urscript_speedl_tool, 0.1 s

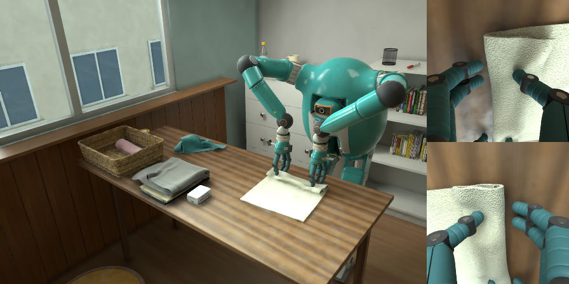R 262 773 1401, -8 99 -10, 66 13 74, 38, tips 0 -28 145, 12 27 147, -12 27 147. L 396 772 1288, -7 99 -8, -67 -10 -74, 39, tips 0 29 145, 12 -28 146, -12 -27 146. Base. Camera 1557, -2 40 92, 100 6 0

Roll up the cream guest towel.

speedl(in_tool([0.001, 0.004, 0.012, 0.00, 0.00, 0.00]), a=5) # right
rq_move(176) # right
set_thumb([0.000, 0.000, 0.000]) # right
set_index([0.000, 0.000, 0.000]) # right
set_middle([0.000, 0.000, 0.000]) # right
speedl(in_tool([0.010, 0.002, 0.009, 0.00, 0.00, 0.00]), a=5) # left
rq_move(175) # left
set_thumb([0.000, 0.000, 0.000]) # left
set_index([0.000, 0.000, 0.000]) # left
set_middle([0.000, 0.000, 0.000]) # left
set_base([0.000, 0.000, 0.00])
